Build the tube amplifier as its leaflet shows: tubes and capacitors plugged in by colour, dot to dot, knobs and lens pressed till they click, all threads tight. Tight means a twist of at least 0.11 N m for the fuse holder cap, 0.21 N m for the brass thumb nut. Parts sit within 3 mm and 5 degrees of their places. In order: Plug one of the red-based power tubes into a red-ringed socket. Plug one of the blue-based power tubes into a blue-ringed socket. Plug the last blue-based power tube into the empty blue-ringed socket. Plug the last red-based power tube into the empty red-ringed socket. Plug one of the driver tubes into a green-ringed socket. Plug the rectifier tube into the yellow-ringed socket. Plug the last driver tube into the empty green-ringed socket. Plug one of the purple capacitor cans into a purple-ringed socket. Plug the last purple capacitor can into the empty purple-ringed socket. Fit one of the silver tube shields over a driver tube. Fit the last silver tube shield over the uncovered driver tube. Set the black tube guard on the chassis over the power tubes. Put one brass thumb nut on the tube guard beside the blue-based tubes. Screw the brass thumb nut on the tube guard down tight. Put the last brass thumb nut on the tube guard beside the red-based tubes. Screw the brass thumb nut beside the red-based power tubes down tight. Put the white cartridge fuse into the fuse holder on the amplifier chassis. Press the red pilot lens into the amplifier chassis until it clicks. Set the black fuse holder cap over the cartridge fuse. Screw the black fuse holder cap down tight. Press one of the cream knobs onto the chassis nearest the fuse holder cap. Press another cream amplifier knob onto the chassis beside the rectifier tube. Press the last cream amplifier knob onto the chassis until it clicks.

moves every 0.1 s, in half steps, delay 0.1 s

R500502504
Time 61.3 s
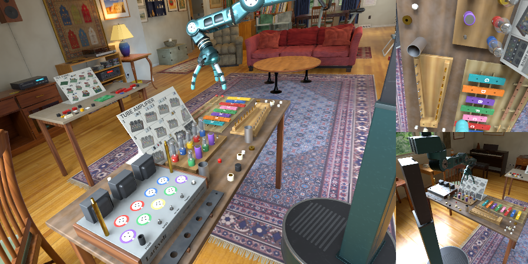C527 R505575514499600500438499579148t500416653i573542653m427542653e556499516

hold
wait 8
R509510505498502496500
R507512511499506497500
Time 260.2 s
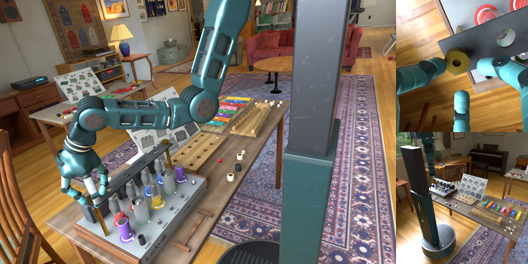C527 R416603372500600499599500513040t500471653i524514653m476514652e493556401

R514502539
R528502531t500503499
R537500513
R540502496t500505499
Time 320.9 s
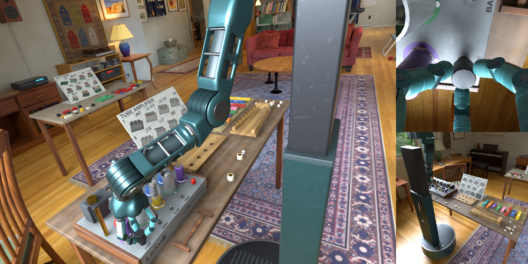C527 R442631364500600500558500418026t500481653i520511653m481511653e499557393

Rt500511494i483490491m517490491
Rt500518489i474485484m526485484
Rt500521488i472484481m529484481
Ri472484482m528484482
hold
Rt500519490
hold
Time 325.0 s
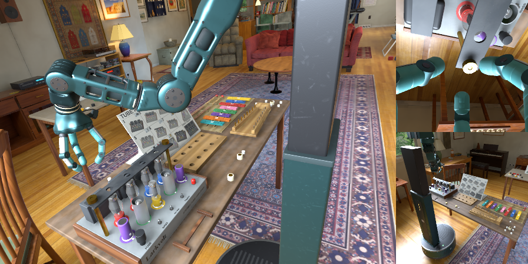C527 R409585392509597480570479432044t500470652i526515652m474515652e476548405

R514504618517524503500
R526514616513534501500
R536522612510542499500
R544528610507550500500
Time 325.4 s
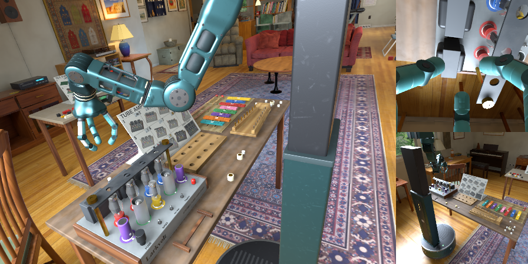C527 R411585419504599490559490420044t500470652i526515652m474515652e480552413

R550530607507554500500
R559536600505556499500
R564538596503558499500
R569538590503560499500
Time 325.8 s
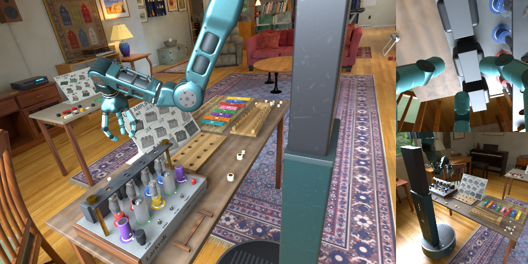C527 R422592442501600494524493403044t500470652i526515652m474515652e487555420

R575540585503562499500
R581542579503562499500
R588546571500564500500
R593550558499566502500
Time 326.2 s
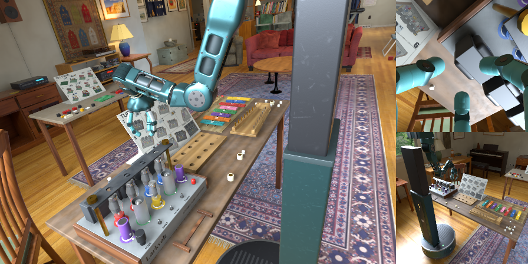C527 R438601461498600495478494403044t500470652i526515652m474515652e496558425

R598554547499568502500
R602558533498570503500
R602562517496572502500
R603564499496574502500
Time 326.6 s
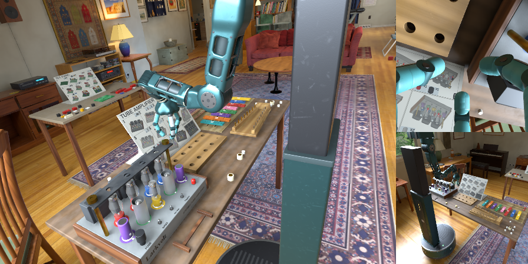C527 R459612471493600495433491426044t500470652i526515652m474515652e507561426

R601566486496574502500
R599564471497574501500
R596560460498574499500
R594556449498574496500
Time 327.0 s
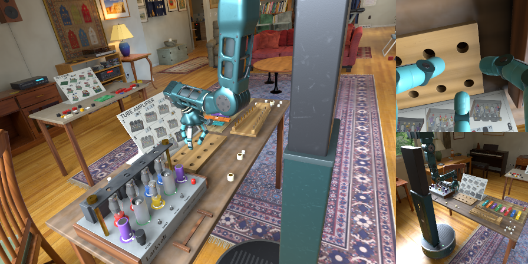C527 R481627469488599497404488474044t500470652i526515652m474515652e519564421

R591552440497572493500
R587546433496570491500
R583540428496568488500
R571532433497560486500
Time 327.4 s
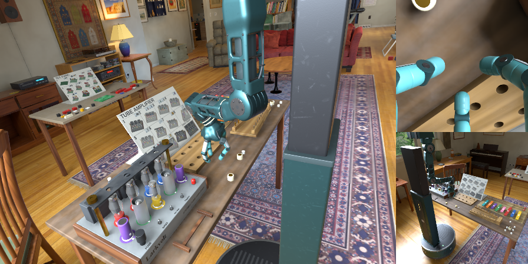C527 R501638456491600501404491527044t500470652i526515652m474515652e529564410

R555526442497550486500
R534528462498530492500
R517530482
R505518496
